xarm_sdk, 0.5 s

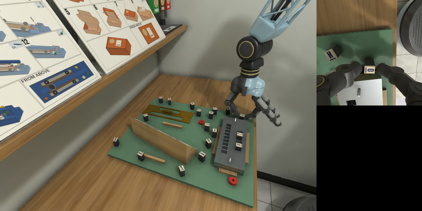R 630 -64 53, -5 1 -100, -98 17 5, 25, tips 0 -25 175, 30 118 163, 0 23 178, -30 124 157. Camera 696 589 511, 37 -74 -56, -91 -40 -8
arm.set_servo_cartesian([629.9, -63.6, 53.4, 177.0, -0.2, -99.6])
arm.set_gripper_position(137)
arm.move_thumb(0.0, -25.0, 175.3)
arm.move_index(30.3, 117.7, 163.1)
arm.move_middle(0.0, 22.9, 177.8)
arm.move_ring(-30.3, 124.4, 157.3)

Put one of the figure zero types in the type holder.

arm.set_servo_cartesian([630.0, -63.5, 53.4, 177.0, -0.2, -99.6])
arm.set_gripper_position(69)
arm.move_thumb(0.0, -18.5, 175.3)
arm.move_index(30.3, 124.9, 156.8)
arm.move_middle(0.0, 15.2, 177.9)
arm.move_ring(-30.3, 123.7, 157.1)
